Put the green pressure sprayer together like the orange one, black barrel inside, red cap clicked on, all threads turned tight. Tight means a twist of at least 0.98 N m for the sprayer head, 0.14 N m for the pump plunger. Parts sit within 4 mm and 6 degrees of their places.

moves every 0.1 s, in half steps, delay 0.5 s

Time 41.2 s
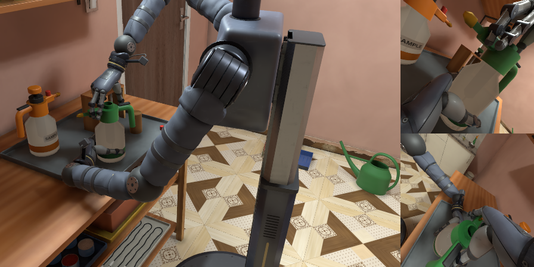C530 R430640526502600498441500420096t515487623i524604625m506606625r490540566l479539559e480538593 L432674527572521567565515425095t515503625i521388619m504398626r488398623l472395601e473645434

hold
hold
hold
Rt502502500
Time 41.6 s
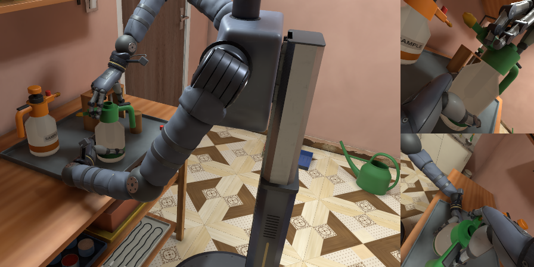C530 R430640526502600498439500420096t515488623i524604625m507606625r490540566l479539559e480537591 L432674527572521567565515425095t515503625i521388619m504398626r488398623l472395601e473645434

Rt502503501
hold
Rt502504501
Rm499498501
R500500500500500500500t502503501
hold
R499500498500492500500m499498500
R499500498500480500500t501502500
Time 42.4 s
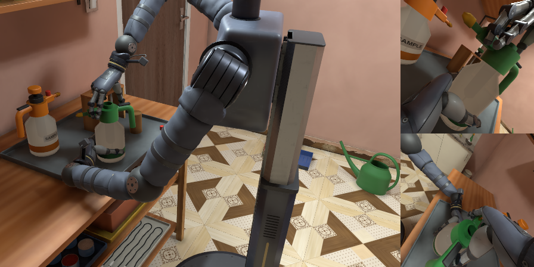C530 R430640526502600498440500420096t515490623i524604625m507606625r490540566l479539559e480537591 L432674527572521567565515425095t515503625i521388619m504398626r488398623l472395601e473645434

R500492503500478500500t501502500
R499482506500480500500t499500500m501501500
R500464503500484500500t499497500
R500448500500488500500t499496500
